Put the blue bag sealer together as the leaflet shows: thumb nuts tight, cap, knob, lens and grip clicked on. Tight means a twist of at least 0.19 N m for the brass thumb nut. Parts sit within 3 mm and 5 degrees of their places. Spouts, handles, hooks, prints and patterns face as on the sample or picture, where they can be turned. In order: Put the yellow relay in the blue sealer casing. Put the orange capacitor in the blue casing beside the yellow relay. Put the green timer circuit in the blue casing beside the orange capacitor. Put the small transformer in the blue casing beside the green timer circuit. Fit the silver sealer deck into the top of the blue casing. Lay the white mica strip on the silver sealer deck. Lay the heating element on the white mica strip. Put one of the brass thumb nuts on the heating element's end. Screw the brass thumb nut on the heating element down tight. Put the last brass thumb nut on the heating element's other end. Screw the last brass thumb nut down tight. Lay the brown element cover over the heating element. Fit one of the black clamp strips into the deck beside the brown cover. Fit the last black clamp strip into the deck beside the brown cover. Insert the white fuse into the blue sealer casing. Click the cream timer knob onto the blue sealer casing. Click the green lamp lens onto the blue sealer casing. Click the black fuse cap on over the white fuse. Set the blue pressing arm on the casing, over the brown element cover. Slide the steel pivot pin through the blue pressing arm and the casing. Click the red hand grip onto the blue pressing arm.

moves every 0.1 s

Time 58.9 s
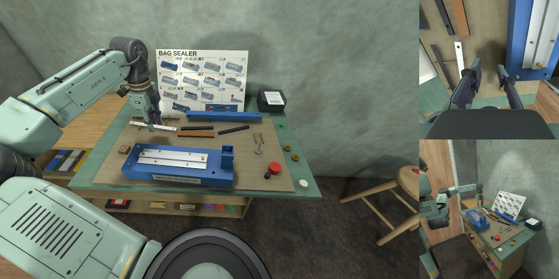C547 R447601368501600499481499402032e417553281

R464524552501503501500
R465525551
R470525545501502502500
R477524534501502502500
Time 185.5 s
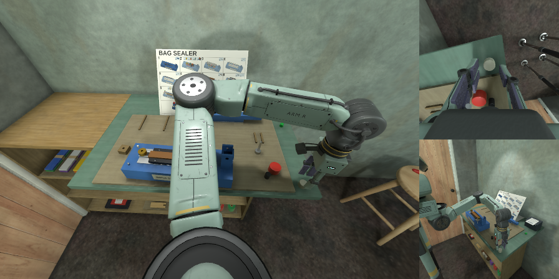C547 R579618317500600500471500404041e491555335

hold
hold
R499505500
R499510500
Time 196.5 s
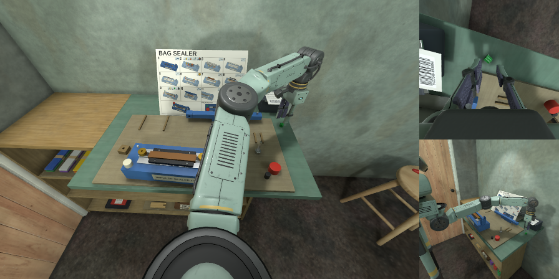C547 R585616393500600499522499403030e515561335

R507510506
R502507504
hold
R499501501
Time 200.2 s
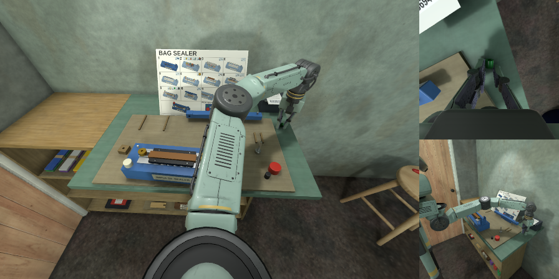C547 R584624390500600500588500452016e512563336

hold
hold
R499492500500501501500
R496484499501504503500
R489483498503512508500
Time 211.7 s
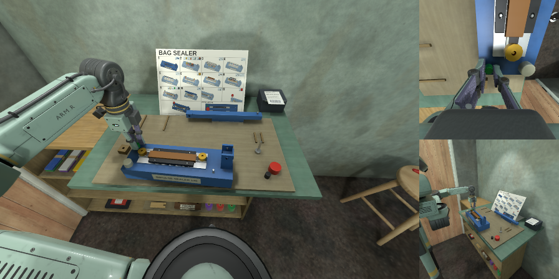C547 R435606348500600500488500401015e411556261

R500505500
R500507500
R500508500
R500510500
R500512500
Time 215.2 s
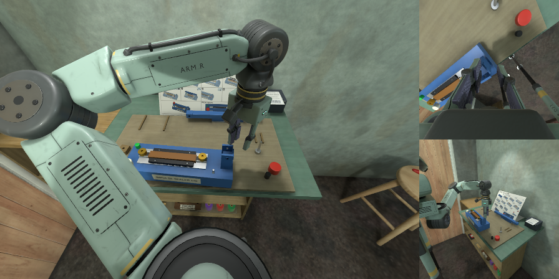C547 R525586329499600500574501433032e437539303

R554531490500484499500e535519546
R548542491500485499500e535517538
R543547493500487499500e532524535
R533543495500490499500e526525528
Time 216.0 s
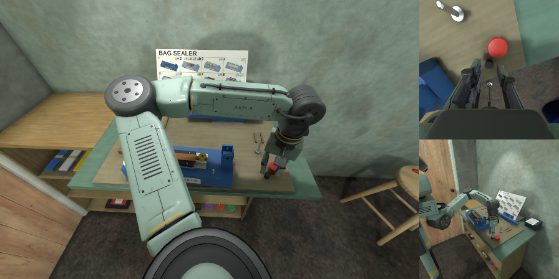C547 R550614324500600501589501455032e460552326

hold
hold
hold
R500505500
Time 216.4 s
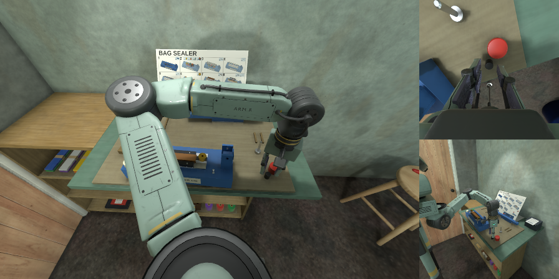C547 R550614324500600501589500455032e460552326

R500511500499500499500
R500513500
R499511500
R500508499
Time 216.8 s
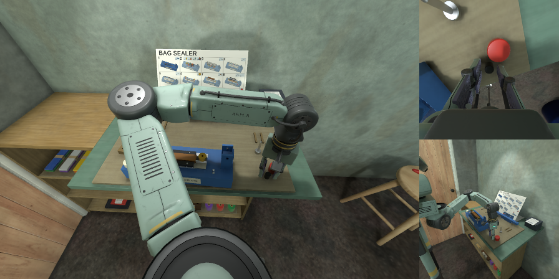C547 R550619324501600500589499455032e459555326

R500506499
R500503500
hold
hold
R500500500500500500476
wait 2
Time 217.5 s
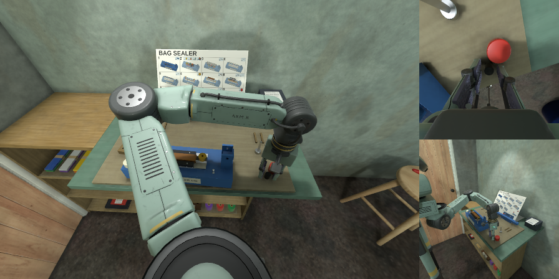C547 R550621324501600500589499455032e459556327

hold
hold
hold
hold
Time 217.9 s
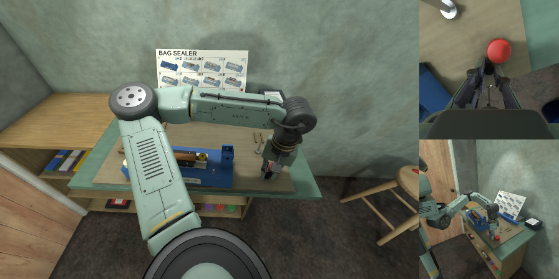C547 R550621324501600500589499455017e459556327

hold
hold
hold
hold
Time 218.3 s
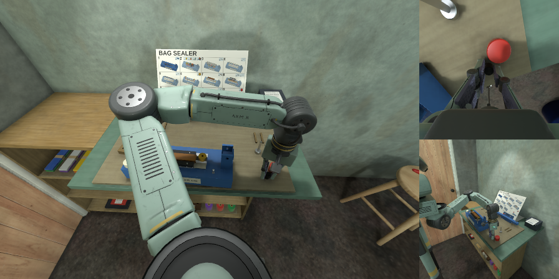C547 R550621324501600500589499455017e459556327

hold
R499490500
R496477500e496487494
R486463498
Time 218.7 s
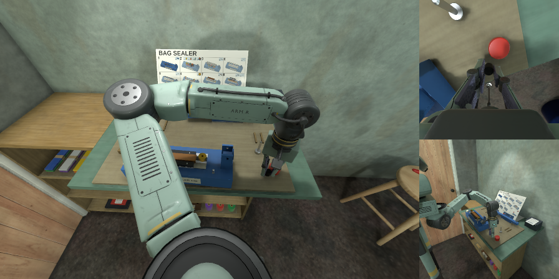C547 R549614324501600500589499455017e458554325

R474454497
R464450497
R459452496
R453455495e465492467
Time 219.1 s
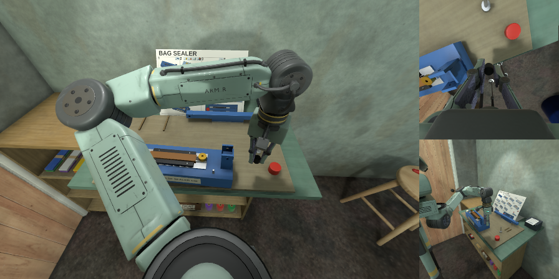C547 R533593323502600500589499455017e445548315

R449462495e464497464
R445476495e463507463
R445492495e461504454
R455514496e467505456
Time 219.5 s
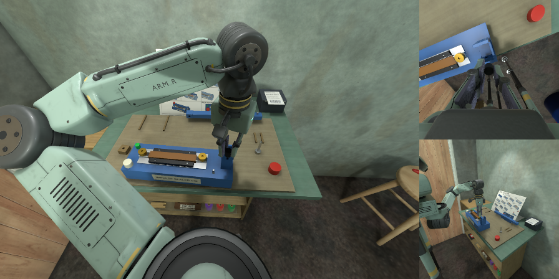C547 R510585321501600500589499455017e428549298

R467530497e475503460
R480535498e484505473
R491531499
R497522500
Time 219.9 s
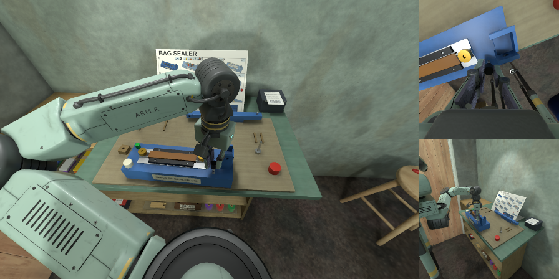C547 R503599320501600500589499455017e420552287

R500513500
R500505500
hold
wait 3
R500502500
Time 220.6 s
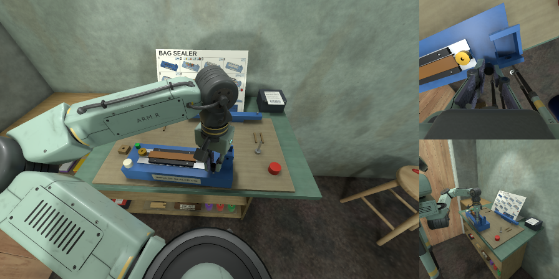C547 R503601320501600500589499455017e419554287

R500504500
R500505500
R500505500
R500505500
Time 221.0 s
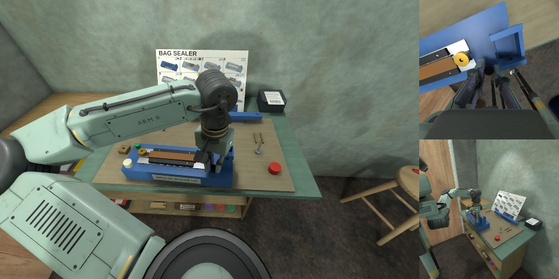C547 R503603320501600500589499455017e419555287

R500505500
R500505500
R500504500
R500504500
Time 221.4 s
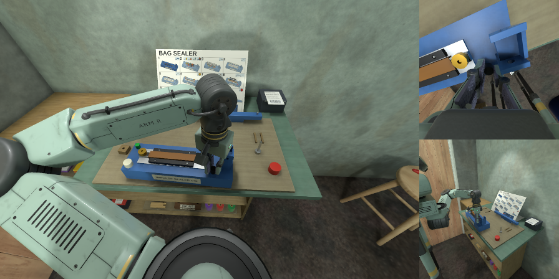C547 R503605320501600500589499455017e419556287

R500505500
R500506500
R500508500
R500510500
R500512500
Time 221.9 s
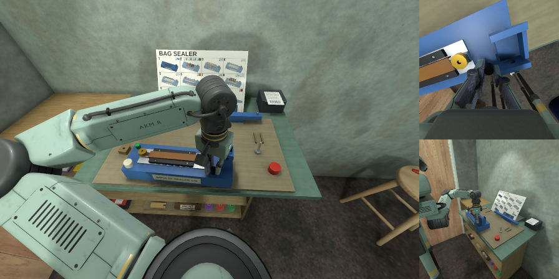C547 R503606321501600500589499455017e419557288

R500513500
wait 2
R500514500
R500515500
R500516500
R500517500
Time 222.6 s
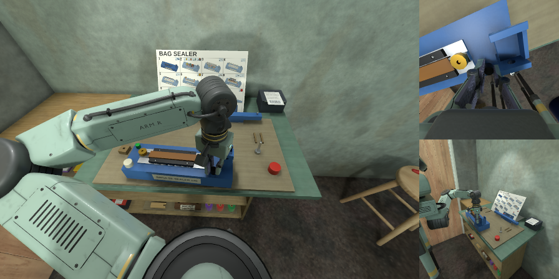C547 R503606321501600500589499455017e419557288

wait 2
R500512500
R500508500
R500503500e500497498
R500499500
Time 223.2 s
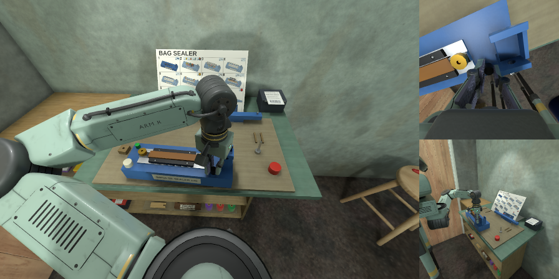C547 R503606320501600500589499455017e419556287

R500498500
hold
hold
R500500500
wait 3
R500500500500500500510
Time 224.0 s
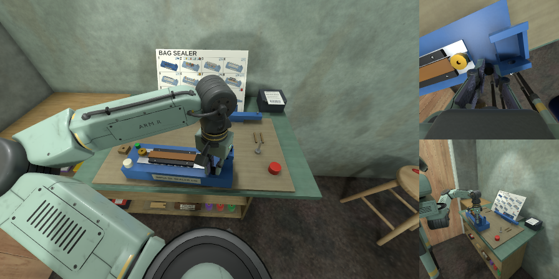C547 R503606320501600500589499455017e419556287

R500500500500500500507
hold
hold
R500496500
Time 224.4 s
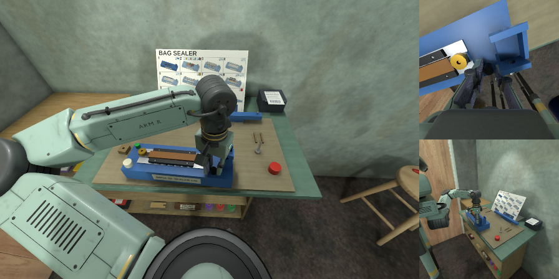C547 R503606320501600500589499455024e419556287

R500486500
R500474502500501501500
R501461506500502500500
R503458514500506500522
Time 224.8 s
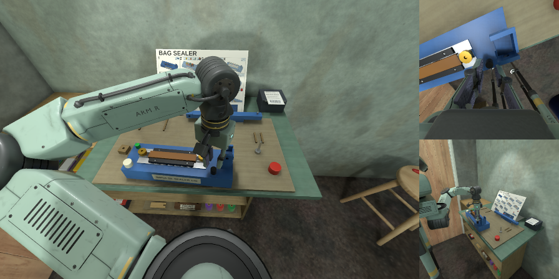C547 R503595321501600500589499454024e421552287

R506469527500512500500e515488519
R508483541500517500500
R509496552500521500500
R511505559500524500500e524499533
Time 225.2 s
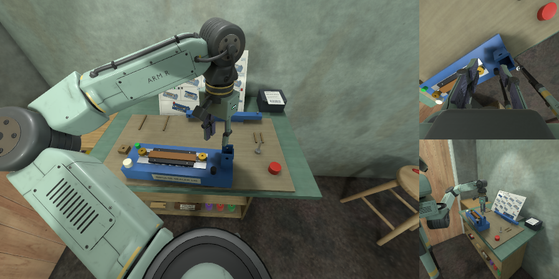C547 R506585337501600500575499434046e428550299

R511512561501525501500e526496530
R511514560502525501500e526504531
R511516560501525500500e528513534
R511517559501524500500e529515532
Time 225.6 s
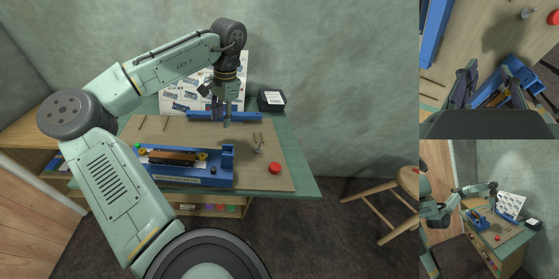C547 R511591363500600499546499411046e440552313

R511517561502525500500e532515531
R511516560502525500500e535512529
R510516557502524500500e536511526
R509516551502521500500e535510523
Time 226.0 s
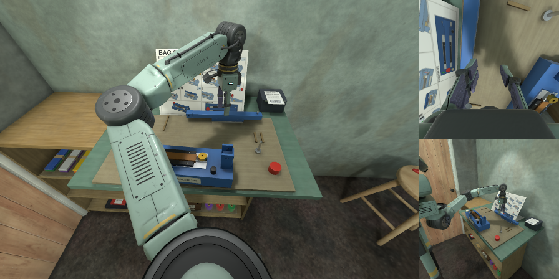C547 R516597388500600499511499401046e456557325

R507517539502516500500e528509517
R505516525502511501500
R502512512
R500509504501501500500
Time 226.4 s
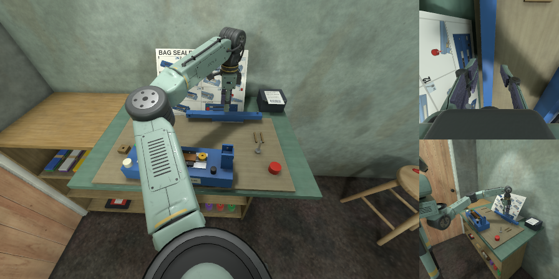C547 R519603400500600499494499400046e465560330

hold
R500502501
hold
hold
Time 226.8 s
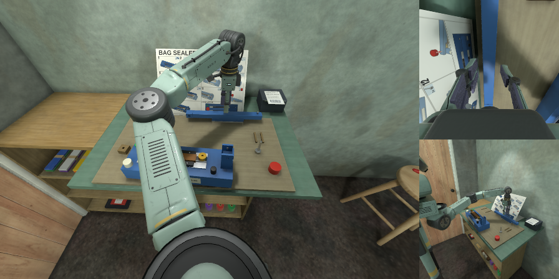C547 R519604400500600500494500400046e465561330

R500508500500501500500
R501516500
R501520501
R500520500
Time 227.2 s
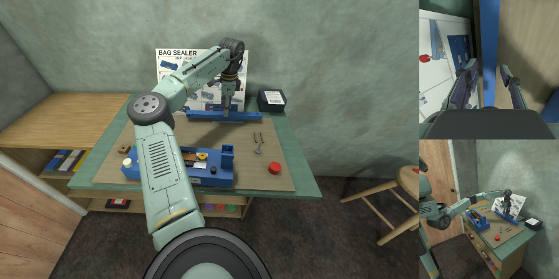C547 R519611401500600500493500400046e464564331

R499516500
R500509500
R500504500
hold
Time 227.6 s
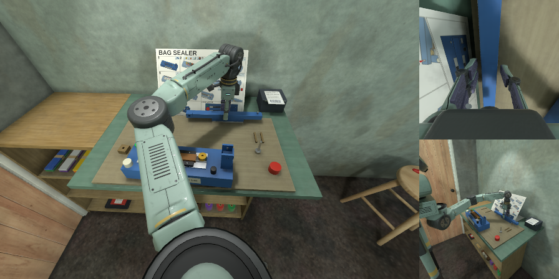C547 R519615401500600500493500400046e463567331

R500500500500500500476
R500500500
hold
hold
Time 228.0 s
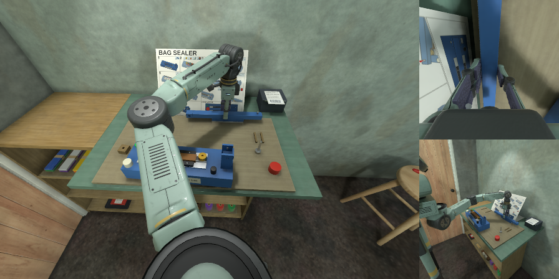C547 R519615401500600500493500400030e463567331

hold
hold
hold
hold
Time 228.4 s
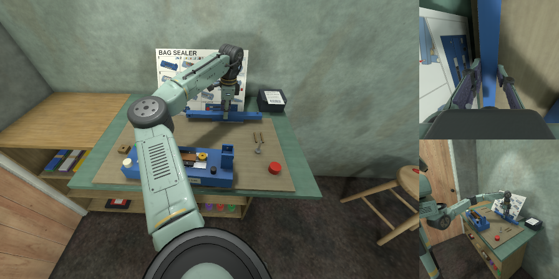C547 R519615401500600500493500400029e463567331

R500500500500500500490
hold
hold
hold
hold
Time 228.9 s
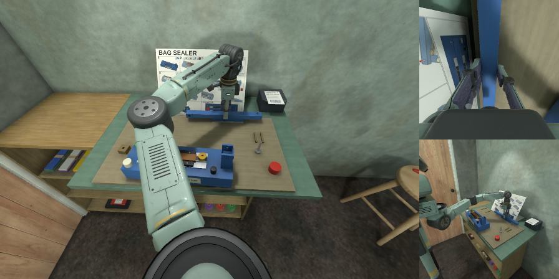C547 R519615401500600500493500400029e463567331

R499491499500499500500e500491499
R498481497500496500500
R493471490500487500500
R488467482500477500500
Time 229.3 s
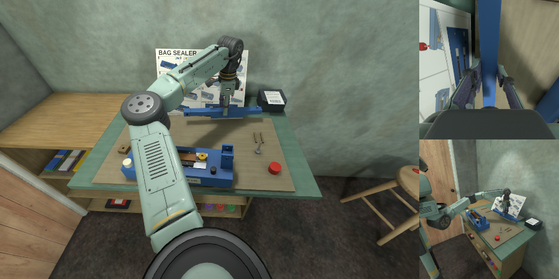C547 R517606397500600500508500400029e462563329

R485467477500471500500e479482485
R483470474500467500500e477481483
R482472473500465500500e477484482
R481474472499465500500e477485480
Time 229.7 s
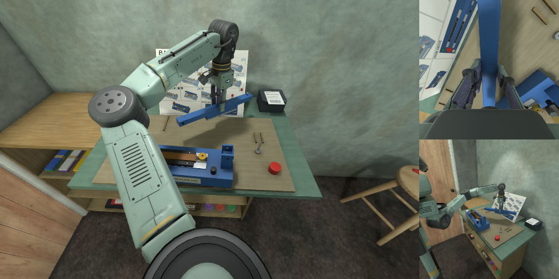C547 R509594386500600501555501417029e451556322

R482479472499465500500e478483478
R482484472499464500500e478487478
R481489472500463500500e477489476
R481493473500464500500e478489475
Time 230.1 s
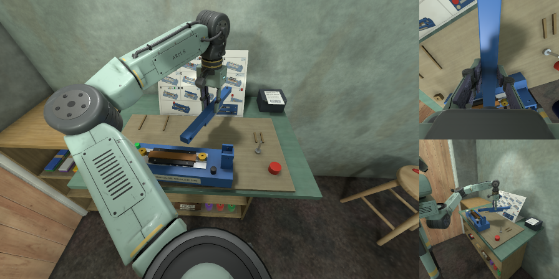C547 R501588374499600501591501458029e441550312

R481494472499464499500e479488473
R481494472499464499500e480488472
R481495472500464500500e481489471
R481495472500464500500e483487469
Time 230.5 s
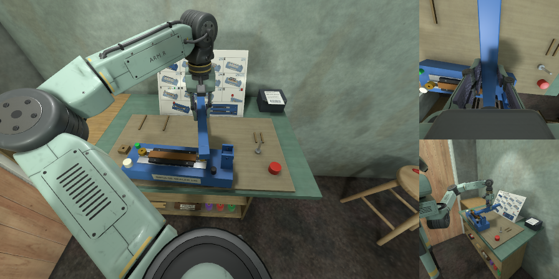C547 R492586362500600501599500513029e432545300

R481495472499464500500e485486468
R482494473499464500500e487486467
R482495472500464500500e486495470
R481495471500463500500e484502470
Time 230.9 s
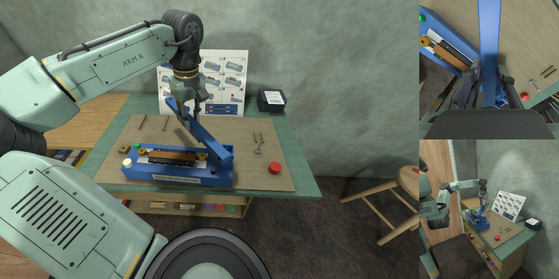C547 R484584350499600501578500563029e425540286

R480495472499463499500e486498467
R481495473499464499500e490493466
R482495473499465500500e489502470
R483498475500468501500e491504473
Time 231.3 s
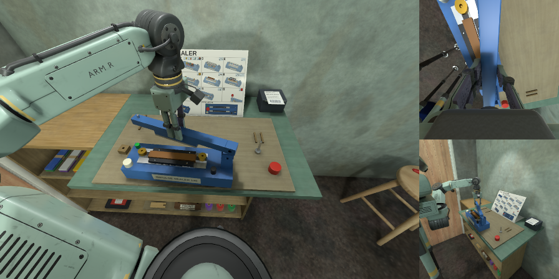C547 R476583338500600500534500594029e419540272

R487504482500476500500e494500476
R491508487500483500500
R495510493499491500500
R498508498
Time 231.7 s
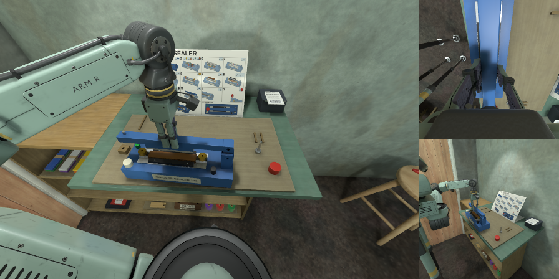C547 R472587334500600500513500599029e417540264

R500504500
R500500500500500500500
hold
R500499500
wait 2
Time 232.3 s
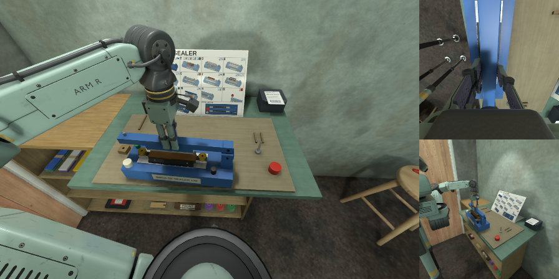C547 R472588334500600500513500599029e417541264

R500500499501499500500
R500502499
R499503500500500500500
R499504500
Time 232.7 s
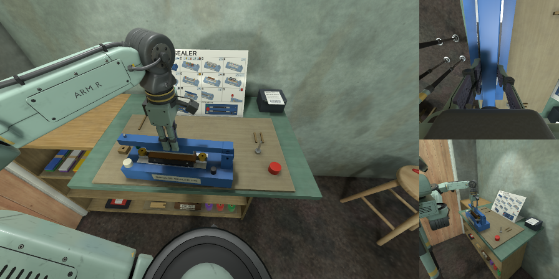C547 R472589334500600500512500599029e416541263

R500504500
R501504500
R501504500
R500504500
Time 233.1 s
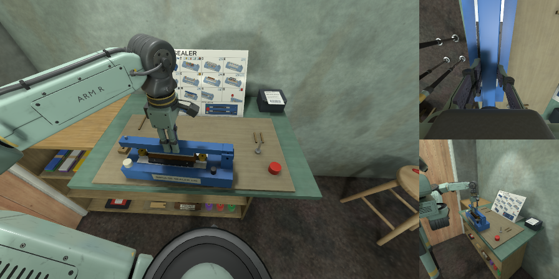C547 R472591334500600500512500599029e416542263

R500504500
R500504500
R500504500
R500504499
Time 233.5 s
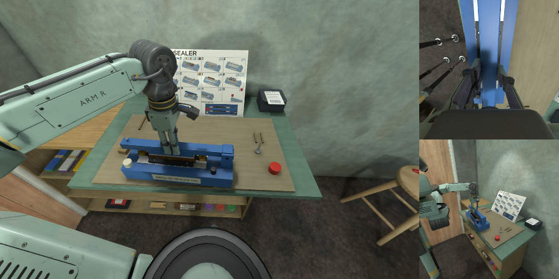C547 R472594334500600500512500599029e416543264

R500503499
R500502500
R500501500
hold
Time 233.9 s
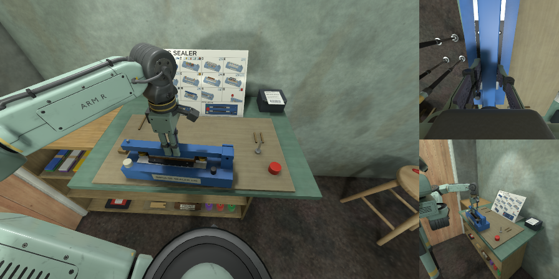C547 R472595333501600500512500599029e415544264

hold
R500501500500500501510
hold
hold
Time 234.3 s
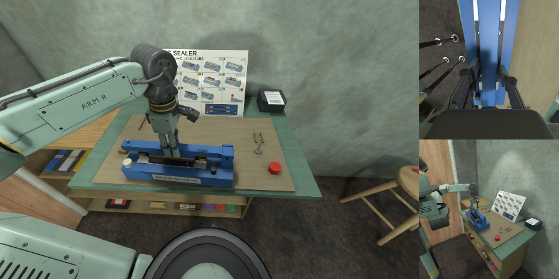C547 R472595333500600500512500599039e415544264

hold
R500499500
R500492500
R500482500
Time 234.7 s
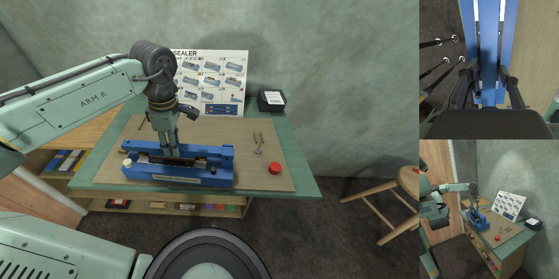C547 R472593333500600500512500599039e416544264

R504477501501502501500e505488500
R511476503503504502500
R525481506507510504500e504498517
R540489509512516506483e505503529
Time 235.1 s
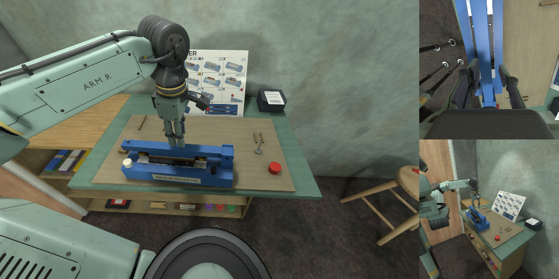C547 R480583335496600509523492597039e418540267

R549495511514520509500e511496534
R553495511515521511500e518496544
R555496511515521512500e524496551
R556499512515522513500e532495555
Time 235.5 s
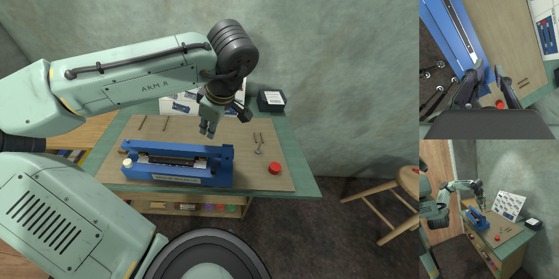C547 R503582340486593533554479581022e426538286

R556505512514521515500e539493555
R555512512513520516500e548494555
R552518512512518517500e554499554
R553523511512518518500e562498550
